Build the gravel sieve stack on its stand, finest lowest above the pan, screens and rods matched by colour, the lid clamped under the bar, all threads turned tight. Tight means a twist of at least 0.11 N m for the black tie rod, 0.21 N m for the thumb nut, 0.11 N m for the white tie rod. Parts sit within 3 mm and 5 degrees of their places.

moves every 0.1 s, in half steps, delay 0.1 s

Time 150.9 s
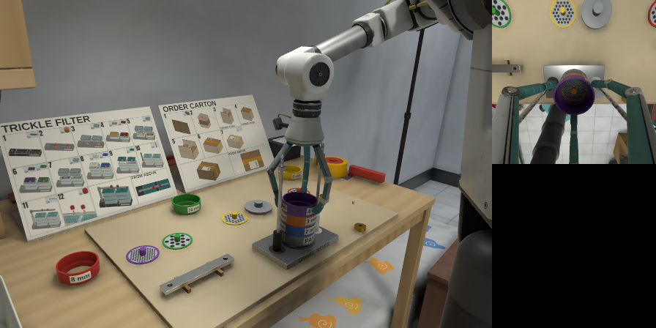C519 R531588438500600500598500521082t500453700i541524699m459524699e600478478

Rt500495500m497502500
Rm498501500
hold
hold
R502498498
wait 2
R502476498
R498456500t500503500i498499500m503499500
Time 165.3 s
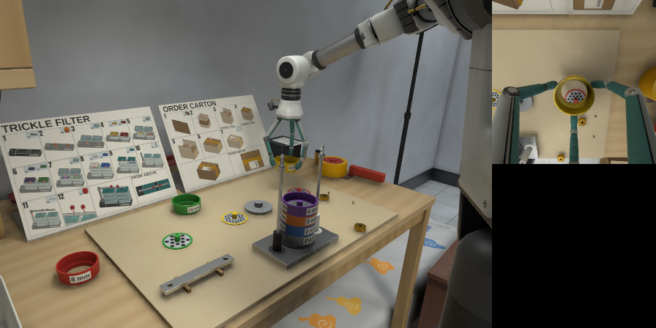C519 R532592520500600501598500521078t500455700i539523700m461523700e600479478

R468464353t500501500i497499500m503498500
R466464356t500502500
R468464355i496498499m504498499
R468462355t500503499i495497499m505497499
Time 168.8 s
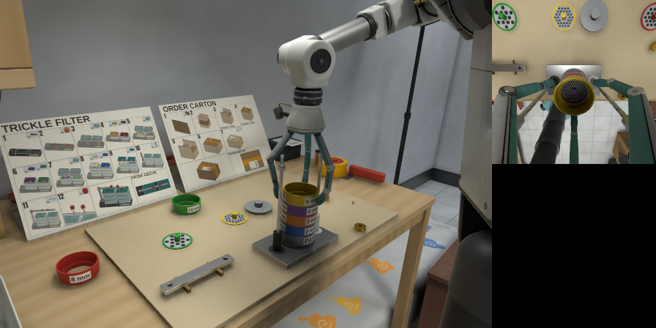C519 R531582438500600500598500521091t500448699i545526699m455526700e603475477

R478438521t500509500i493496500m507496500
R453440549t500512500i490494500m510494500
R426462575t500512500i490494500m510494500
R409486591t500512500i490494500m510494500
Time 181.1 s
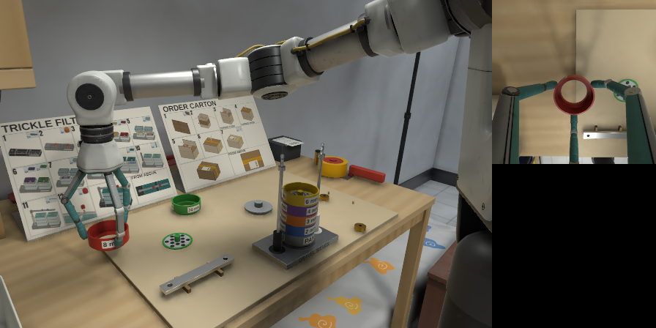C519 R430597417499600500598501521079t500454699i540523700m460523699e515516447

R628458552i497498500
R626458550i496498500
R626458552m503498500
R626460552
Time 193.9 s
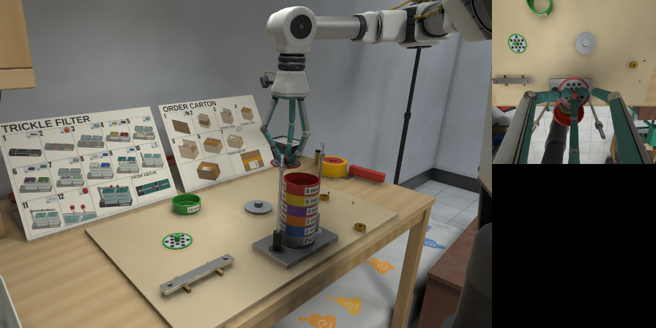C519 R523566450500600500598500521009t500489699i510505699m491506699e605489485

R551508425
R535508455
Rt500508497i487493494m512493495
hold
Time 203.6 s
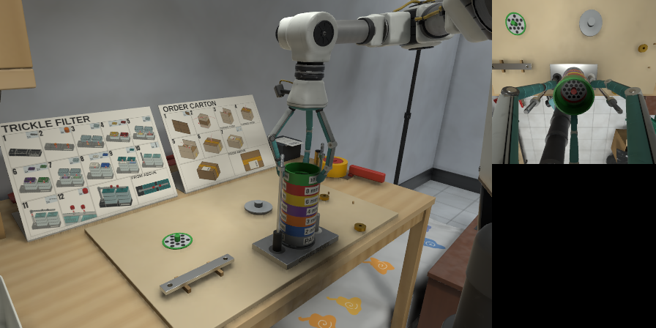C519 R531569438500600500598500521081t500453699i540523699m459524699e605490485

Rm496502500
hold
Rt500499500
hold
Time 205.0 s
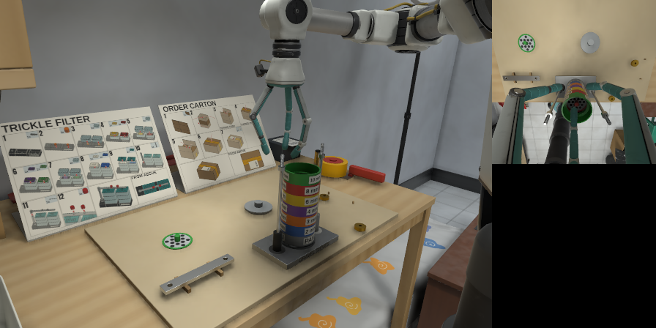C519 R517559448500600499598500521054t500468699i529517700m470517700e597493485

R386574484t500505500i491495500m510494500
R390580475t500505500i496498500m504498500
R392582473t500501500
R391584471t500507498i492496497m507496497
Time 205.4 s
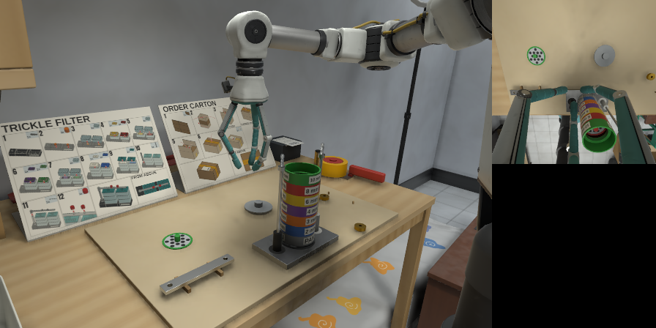C519 R498570448501600499598499521030t500478699i518511700m482510700e579503483

R391584471t500501500i498499500m502499500
R393584470t500505499i494496498m507496498
R393582470t500498501i503501501m498501501
R396582472t500498501i502501501m498501501
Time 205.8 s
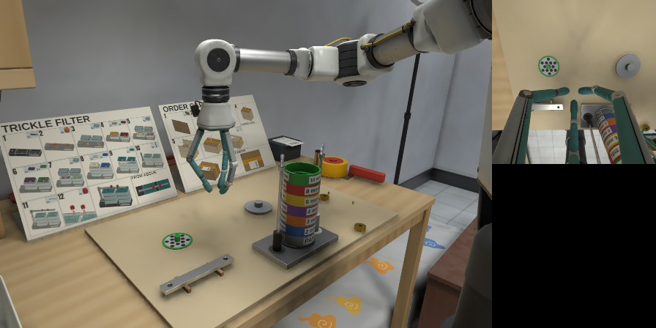C519 R480584444501600499598499521022t500483699i515509699m485509699e563513476

R399578471
R415566476
R435548482
R463528488
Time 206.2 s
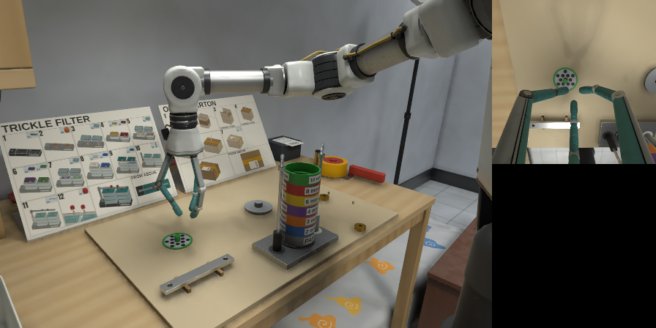C519 R464597440501600499598499521026t500481700i516509699m483510699e548519467

hold
R495502497
hold
hold
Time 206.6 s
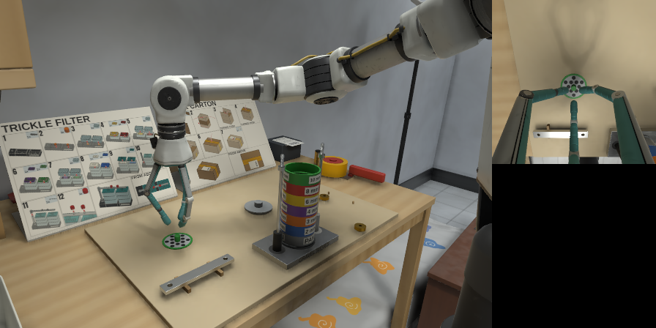C519 R459601439501600500598499521026t500481700i516509699m483510699e544521464

hold
R502510498
R502522498
R503540497
R501550496t500503500i498499500m502499500
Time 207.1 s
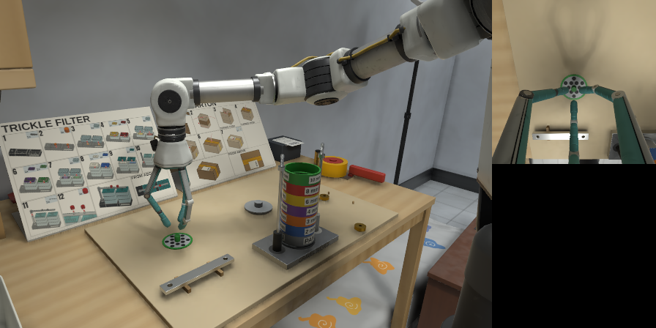C519 R459603439500600500598500521026t500481700i516509699m483510699e544521463

R502550498t500505500i496498500m504498500
R502542498t500505500i496498500
R502526500t500505500i496498500m504498500
Rt500504500i496498500m504498500
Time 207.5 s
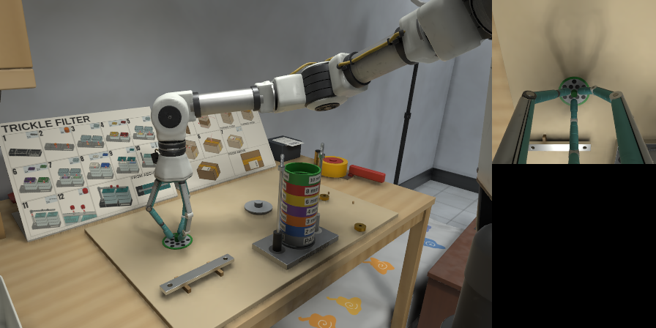C519 R459611439501600500598500521017t500486700i513507699m487508699e544524461

Rt500502500i498499500m501499500
Rt500506498i493496498m507496498
Rt500510496i489493495m511493495
Rt500511496i486492494m514492494
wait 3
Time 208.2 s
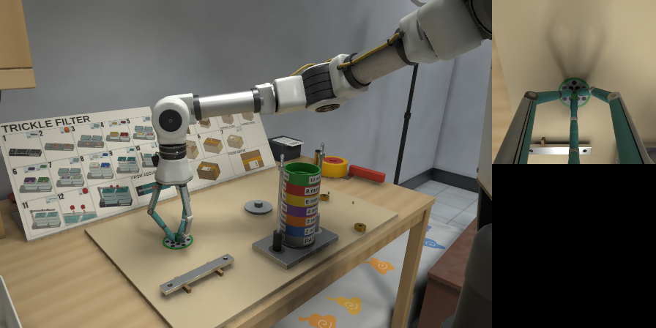C519 R459613439500600500598500521009t500490699i510506699m490506699e544525461

R502494498
R502476498
R503452497
R519420504
R541398511
R570392520
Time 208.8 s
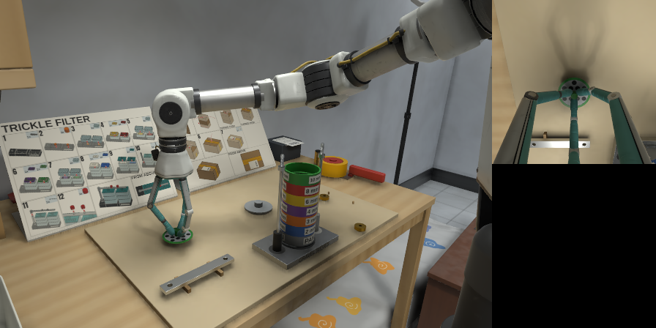C519 R459607439500600500598500521009t500490699i510506699m490506699e545523463

R591396525
R605402530
R609406531
R611408531
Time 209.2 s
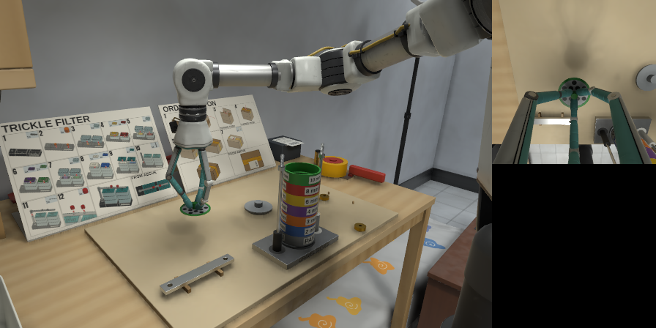C519 R472590443499600500598500521009t500490699i510506699m490506699e556516472

R611408531
R611408531
R611408531
R614410526
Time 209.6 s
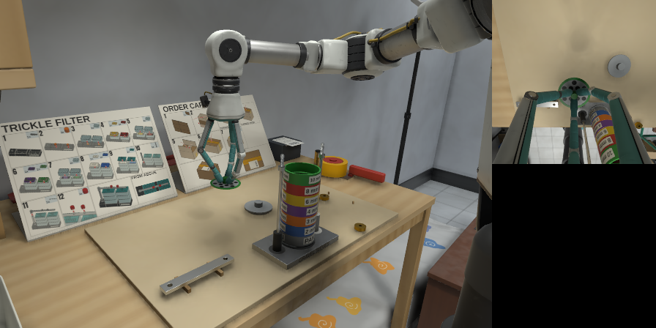C519 R489576449499600500598501521009t500490699i510506699m490506699e573507480

R617416519
R622432498
R624450475
R619474443
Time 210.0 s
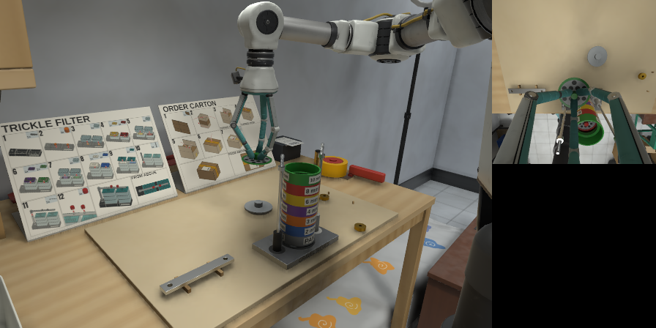C519 R508563452499600500598501521009t500490699i510506699m490506699e591497485

R608492423
R585504422
R564508435
R538506457
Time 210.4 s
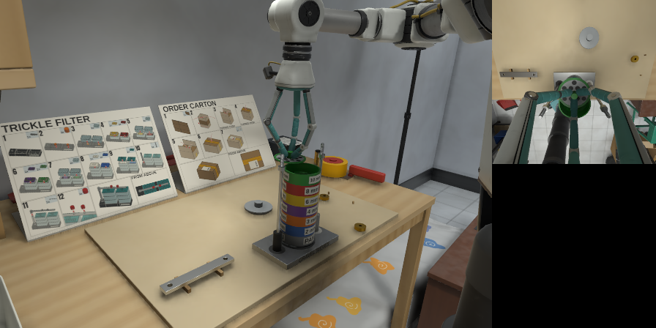C519 R526560443500600500598500521009t500490699i510506699m490506699e603490485

hold
hold
hold
hold
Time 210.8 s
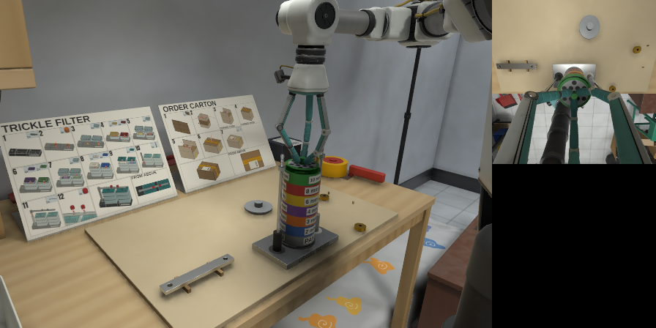C519 R530561438500600500598500521009t500490699i510506699m490506699e605489485

R502506498
R502516498
R502526498
R501532496
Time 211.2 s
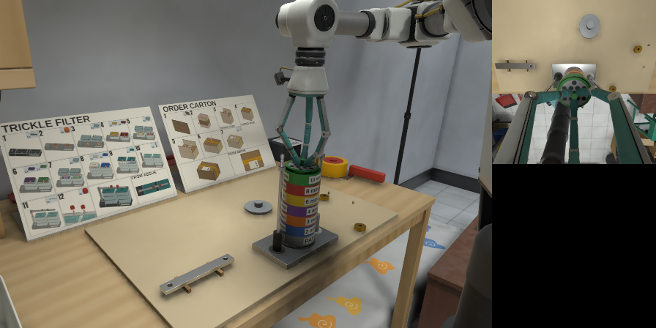C519 R530563438500600500598500521009t500490699i510506699m490506699e605489485

R501532496
R501528496t500507498i490494496m510495496
R499518496t500502499i497498499m503498499
Rt500499500i501500500m499500500
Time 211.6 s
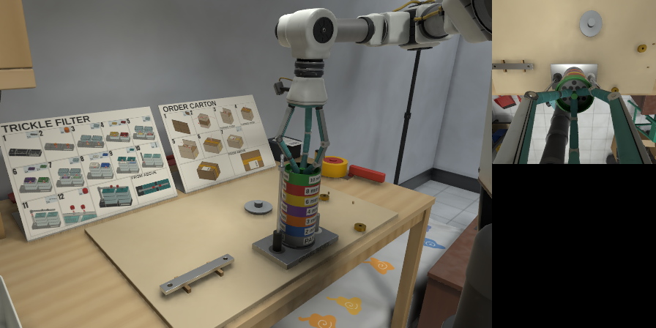C519 R530568438500600500598500521009t500490699i510506699m490506699e605490485

R500500498t500499500i501501500m499501500
R502496498t500498500i501501500m498501500
Rt500498500i502501500m498501500
Rt500497500i502501500m498501500
Rt500497500i502501500
Ri502501500
R501486496t500498500
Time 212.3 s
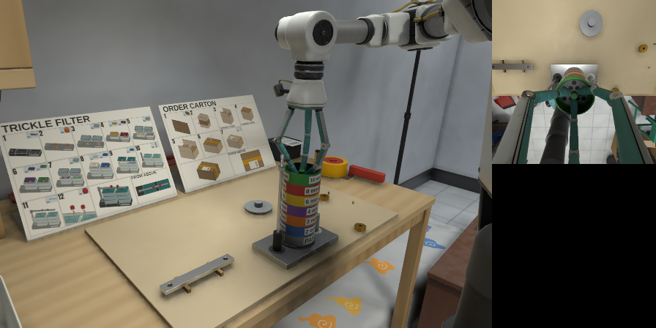C519 R530569438500600500598500521018t500485699i513508699m486508699e605490485

R501466496m499500500
R488450511t500494500i505503500m495503500
R465446536t500492500i507504500m493504500
R442458564
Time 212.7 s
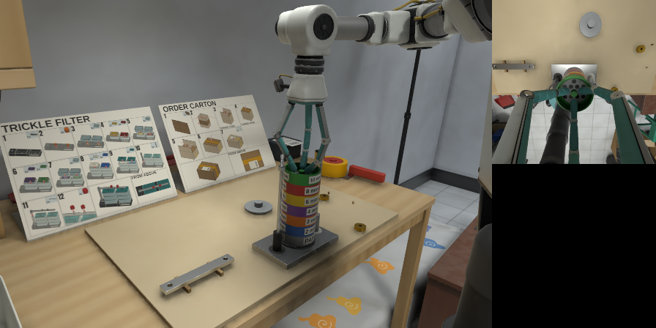C519 R530565438500600500598500521023t500482699i515509699m485509699e605490485

R423476587
R421506597
R428536602
R448566597
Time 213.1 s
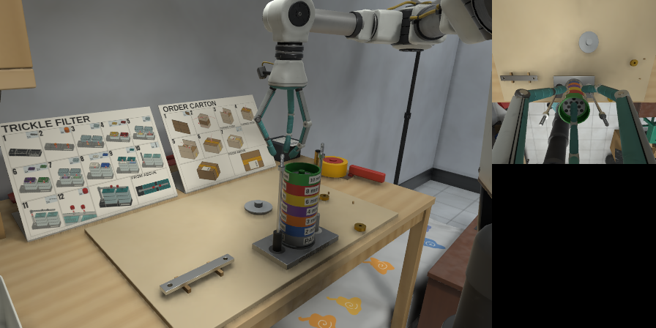C519 R519560450500600499598500521036t500475699i521512699m479512699e600492485

R465590592
R478604587
R485612581
R488614578e497520497
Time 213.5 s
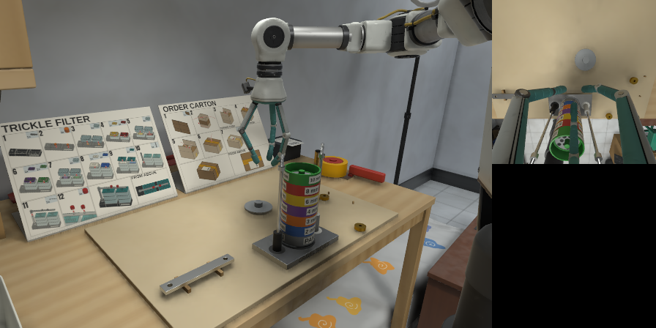C519 R512573466501600499598499521036t500475699i521512699m479512699e598495485

R488614576
R491602570
R492582557
R496556538
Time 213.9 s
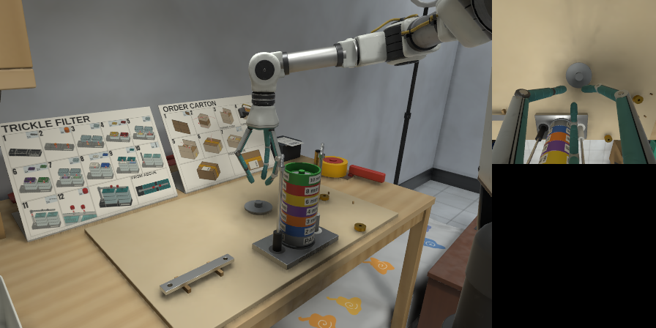C519 R510592479501600499598499521036t500475699i521512699m479512699e596500484

hold
R501510506
hold
hold
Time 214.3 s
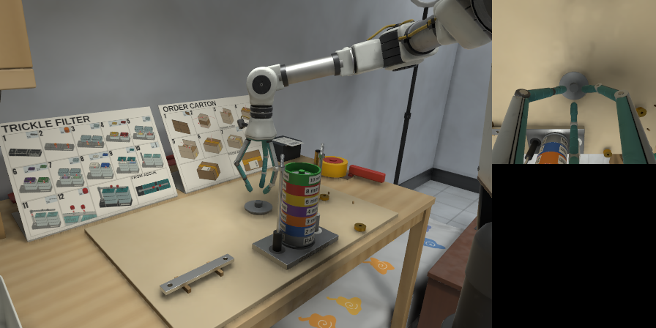C519 R509599484501600499598500521036t500475699i521512699m479512699e595502484

hold
R499508496
R499522496
R501540496
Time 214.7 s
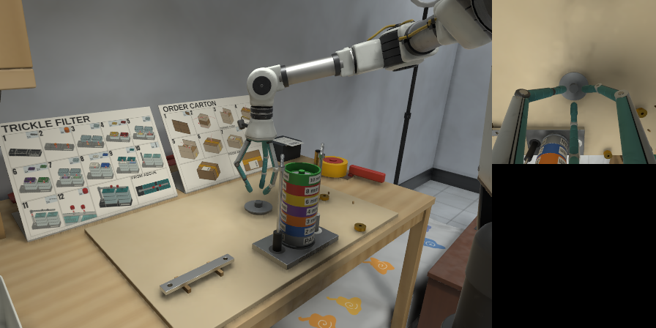C519 R509600484500600500598500521036t500475699i521512699m479512699e595502484

R501550496t500502500i498499500m502499500
R503550497t500504500i496498500m504498500
R502540498
R502526498t500504500i496498500m504498500
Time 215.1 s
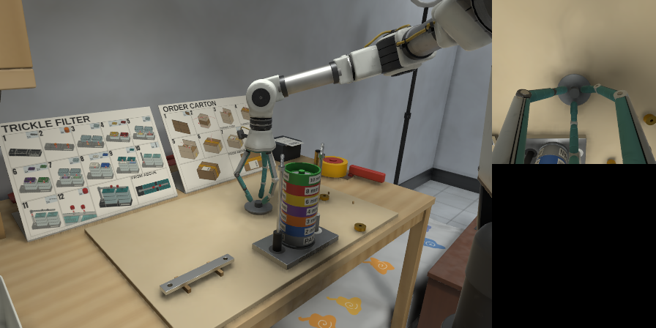C519 R509608484500600500598500521030t500478699i519511699m482511699e593505483

Rt500504500i496497500m504498500
R502502498t500504500
Ri497498499m503498499
Rt500507498i489494496m511494496
Rt500512495i483490493m517490493
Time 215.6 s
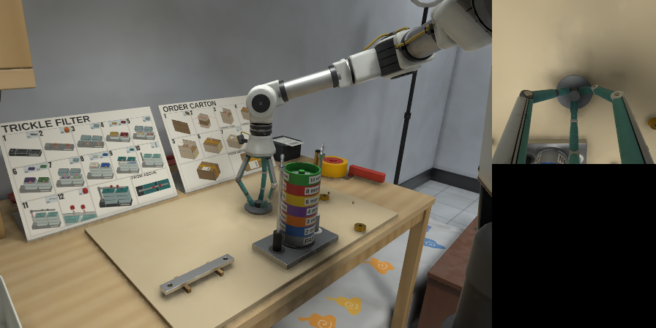C519 R509610484500600500598500521022t500483699i515508699m485509699e593507482

Ri484491494m516491494
hold
R501486496t500512496i483490493m517490493
R502466498i482489492m518490493
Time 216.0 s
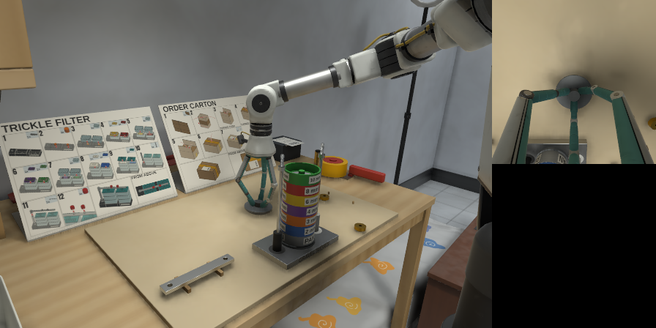C519 R509610484500600500598500521019t500484698i514508699m486508699e593507482

R501434494t500513496i481489492m519489492
R501402485
R500380471t500514496i480489492m520489492
R500368461t500514495
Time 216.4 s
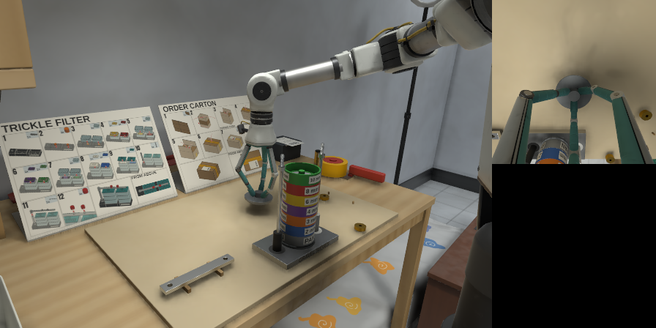C519 R509600483500600500598500521018t500485698i514508699m487508698e594504483

R501366449i479488491m521488491
R502368442t500516494i477487490m523487490
R500370436i476486490
R501374430
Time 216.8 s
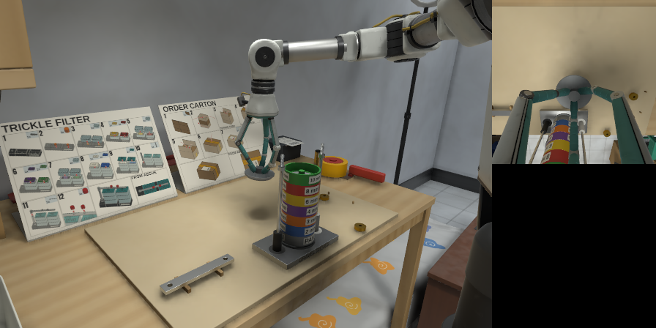C519 R509579476500600500598500521018t500485698i514508699m487508698e597497484

R509384420
R525400407
R545426398
R567454393
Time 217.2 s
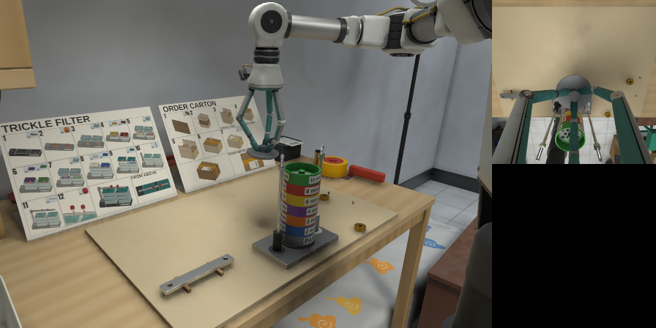C519 R510562463500600500598500521018t500485698i514508699m487508698e596494485

R582476390
R591494392
R585502404
R569508421
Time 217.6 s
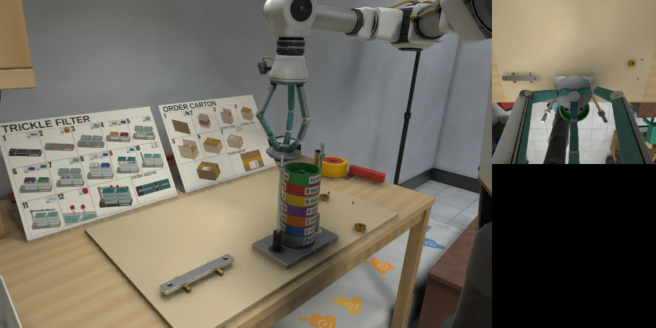C519 R523558446500600501598500521018t500485698i514508699m487508698e601490485

R546506447
R526504470
hold
hold
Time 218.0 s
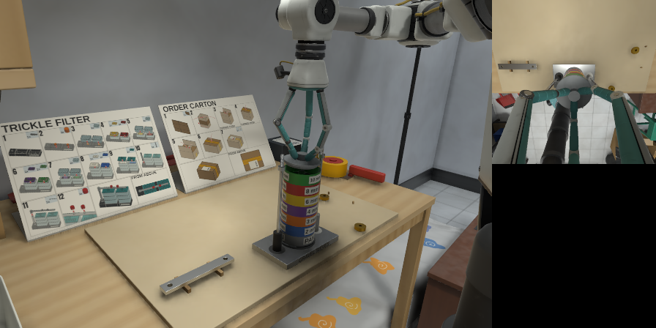C519 R530559438500600500598500521018t500485698i514508699m487508698e605489485

hold
hold
R500504498
R502512498
R502518498
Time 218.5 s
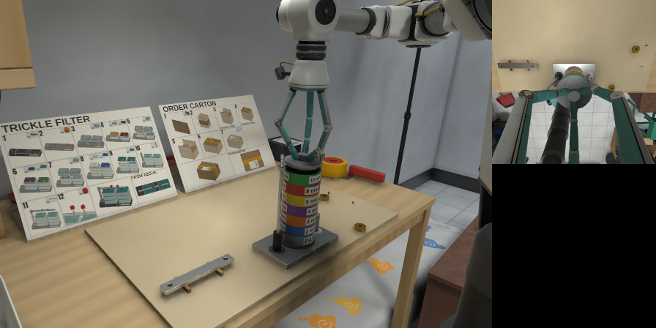C519 R530560438500600500598500521018t500485698i514508699m487508698e605489485

R501520496t500512496i482489492m518490492
R501512496t500504499i494496498m506497498
R501504496t500499500i501500500m499500500
Rt500499500i501501500m499501500
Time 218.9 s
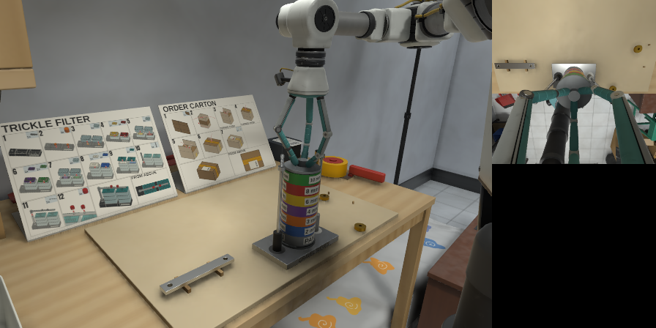C519 R530563438500600500598500521020t500484698i514508699m486508699e605489485

Rt500499500i501501500m498501500
Rt500499500i501501500
R501496496
hold
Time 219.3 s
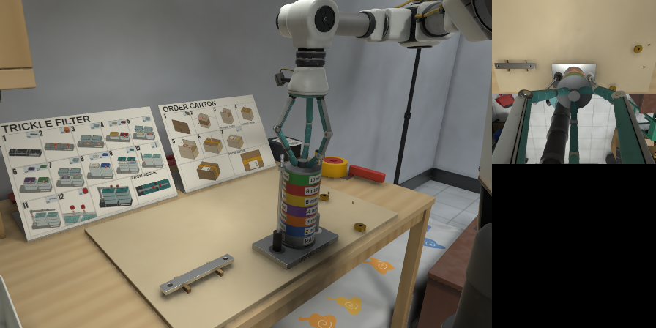C519 R530563438500600500598500521024t500482698i516509699m484509699e605489485

Rt500499500i502501500m498501500
Rt500498501m498501501
Rt500497501m498501501e511484502
hold
Ri501501500
Re513478501
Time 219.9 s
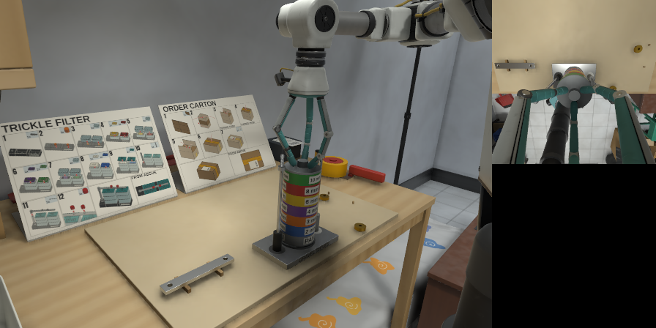C519 R530562438500600500598500521029t500479699i518510699m482511700e605488485

hold
hold
hold
hold
